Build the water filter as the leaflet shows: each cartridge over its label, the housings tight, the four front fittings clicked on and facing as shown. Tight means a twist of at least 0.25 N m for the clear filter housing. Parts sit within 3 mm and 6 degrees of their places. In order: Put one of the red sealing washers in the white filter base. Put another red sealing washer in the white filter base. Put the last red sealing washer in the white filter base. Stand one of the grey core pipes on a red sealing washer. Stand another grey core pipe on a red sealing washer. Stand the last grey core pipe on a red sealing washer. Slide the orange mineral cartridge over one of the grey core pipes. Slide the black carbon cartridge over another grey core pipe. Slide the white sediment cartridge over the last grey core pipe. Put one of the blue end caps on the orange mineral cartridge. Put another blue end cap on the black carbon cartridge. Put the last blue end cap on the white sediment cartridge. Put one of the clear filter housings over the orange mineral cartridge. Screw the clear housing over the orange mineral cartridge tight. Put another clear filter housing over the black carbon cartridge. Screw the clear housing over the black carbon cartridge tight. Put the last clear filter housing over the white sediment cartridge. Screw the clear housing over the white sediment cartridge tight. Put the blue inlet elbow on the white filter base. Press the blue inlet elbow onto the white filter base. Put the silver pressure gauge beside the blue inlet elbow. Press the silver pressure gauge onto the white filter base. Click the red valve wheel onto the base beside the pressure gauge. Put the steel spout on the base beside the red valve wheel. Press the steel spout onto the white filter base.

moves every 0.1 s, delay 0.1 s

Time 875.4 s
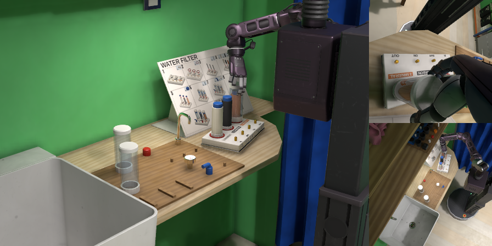C521 R549641707484595528524531408064t512501605i520577605m505578605r492534556l482533550e601572683

R500499498500505500500t500504500i500494500m500495500
R499499498500514500500t500499500i500494500m500495500
R499499498500524500500i500499500m500495500
R498499498500538500500t501505500i500498500m500498499e510497500
R497499499500549500500t501513500i499495500m500496499r500500498l500500498
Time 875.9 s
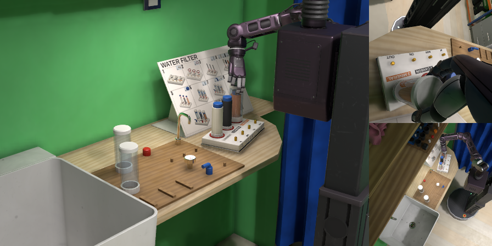C521 R549641707492595531501531405056t512503604i520571605m506571606r492534556l482533550e604572683

R497500500501555500500t502520499i499492500m499493499
R497500500501557500500t501519499i499490500m499491499r500500497l501500498
R497500500500557500500t501518498i499489499m499489498l501500498
R497500500500557500500i499488499m500489498r500500498
R498500501500557500500r500500498l500500498e515501498
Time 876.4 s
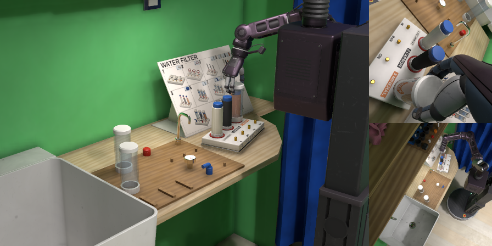C521 R549641707518595527430532436052t513507605i520571605m505572605r492534553l483533548e611571683

R498500502500556500500r500500498l500500498
R499500502500556500500e508503499
R500500502501557499500r500500498l500500498
R501500502500557499500
R501500502500557499500
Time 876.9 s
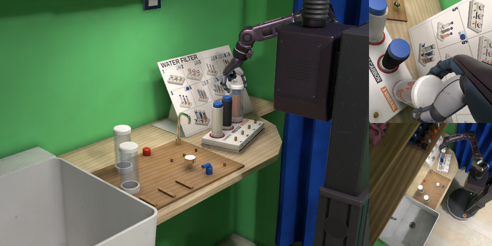C521 R548641707532595501408531522052t513507604i521571605m506571605r492534551l482533545e616571682

R502500502500557499500t500518498r500501498l500501499
R502500502500557499500
R503500501500557499500e484497502
R503500501500556500500
R503499500500549500500e484494501
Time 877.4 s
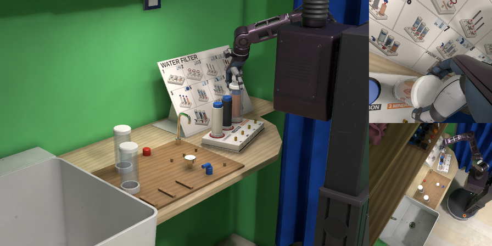C521 R548641708519595474466532589052t513506604i521570605m506571605r492534548l482534544e611570683

R503499499500540500500t499519498i498490499m500491499r500501499l500501499
R502499499500524499500
hold
hold
hold
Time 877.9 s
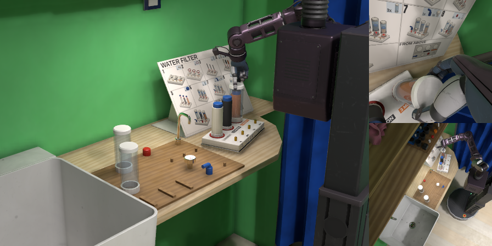C521 R549641708502595468519531593052t513506604i520570605m506571605r492535547l482535543e606569683

R502499499499508500500
R502499499499517500500
R502499498499522501500
R502499498499522501500e493497500
R502499498499522500500e491492499
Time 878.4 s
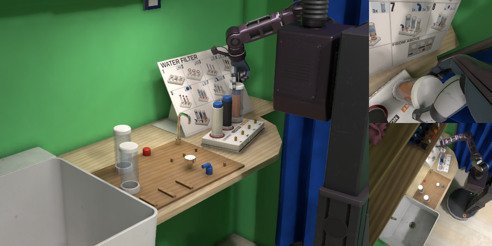C521 R549641708496595468536531588052t512506604i520570605m506571605r492535547l482535543e604569683

R502499498499521500500
R502499498499514500500t504519498r499501499
hold
R502499498499502500500t509519499
hold
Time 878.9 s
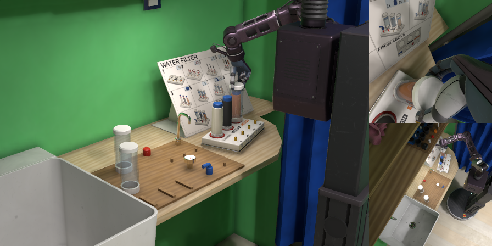C521 R549641708488595471558531576052t507506604i522569605m506571605r491536547l482535543e601567683

Rt510519499
Rt505510500i498495500m499495499
R502499498499500501500t499500500i499500500m500500501
R501499498499497500500t499498500i500502500m500502500
R501499498499493500500t499496500i500504500m500505500
R499499499499485500500t501494500i500509500m500508500r500500501l500500501e502498500
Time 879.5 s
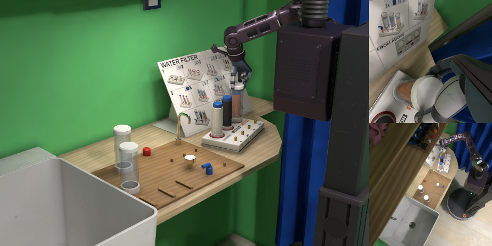C521 R549641708488595471557531576055t508504604i522571605m506572606r491536547l482535542e601567683

R498499499499475501500t503495500i499508500m499506500r501497503l500498504
R498499499500462500500t504498500i498505500r500499504l500499503
R497499498500449500500r500498504l501499505e517499499
R497499497500441500500t502501500i499499500r500500506e522505499
R497499497500438500500l501499503e525512499
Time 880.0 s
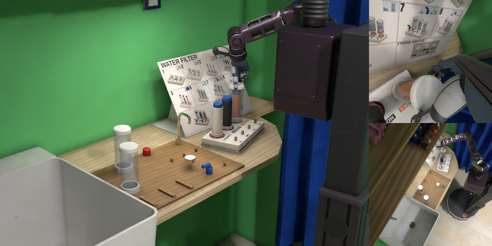C521 R549641708505595468513531594068t511499604i520579605m505579605r491534550l482534546e605567683

R498500497500438500500l500499502
R498500497500438500500l500500501
R499500496500438500500l500500501
R499499496500438500500
R500499496500438501500
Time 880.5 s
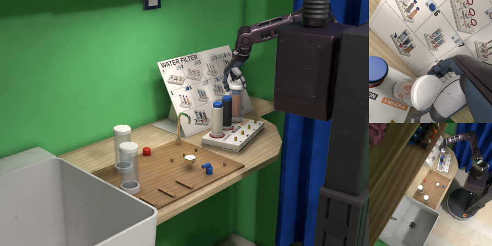C521 R549641708531594489423532556067t512500604i520579605m505579605r492534555l482533550e615572682

R501499496500437500500
R501500496500437500500
R501500496500437500500
R502499497500437500500e486504502
R503499497500437500500e482498502
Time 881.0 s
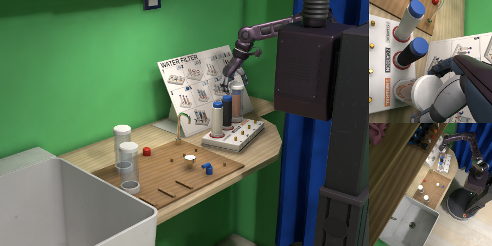C521 R549641707522595523419531451067t512500604i520579605m505579605r492534555l482533550e613575683

R502499498500437500500
R502499498500437500500e477499502
R503500499500443500500e478495501
R502499500500452500500e480490500
R502499500500468500500e487490499
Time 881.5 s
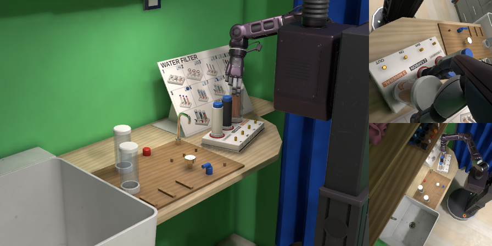C521 R549641707492595530500531405067t512500604i520579605m505579605r492534555l482533550e603573683

R501499499500484500500
hold
hold
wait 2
Rt501506500i500495500m500495500
R500499498501501500500
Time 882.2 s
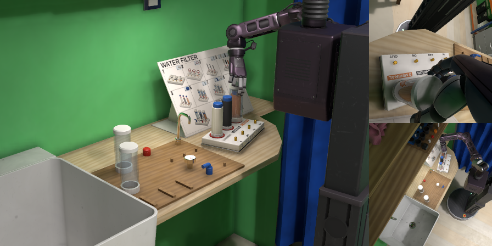C521 R549641707485595528520530407067t512500604i520579605m505579605r492534555l482533550e601571683

R500499498501502500500t500506500i500495500m500495500
R500499498500505500500t500502500i500495500m500495500
R499499498500514500500t500501500i500495500m500495500
R499499498500523500500i500495500m500495500
R499499498500529500500i499500500m500495500
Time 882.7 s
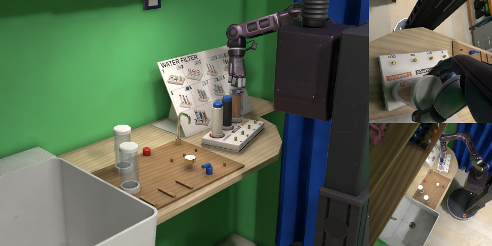C521 R549641707488595529512531406056t512504604i520572605m505572606r492534555l482533550e602571683

R499499499500532501500t501509500i499498500m500497499e510497500
R498499499500535501500t502516500i499494500m500494499r500500498l500500498
R498499500500533501500t502522499i499490500m499491498l501500498
R499500499500522500500r500500497
R500500498501510500500t508519499l501501498
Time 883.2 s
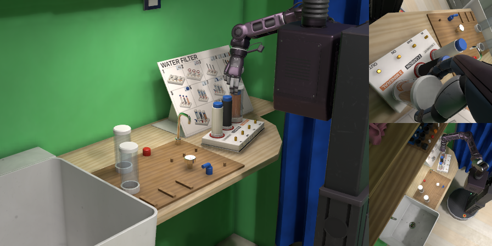C521 R549641707504595531461530413052t508506604i521570605m506571605r492534554l482533549e607571683

Rt512519499i498491499m499490498r500500498
Rt514519499r500500498l500500498
Rt515520499r500500498l500500498
R500499499t507510501i499496500m499496500r500500499l500500499
Rt499500500i500500501m500500501r500500501l500500501
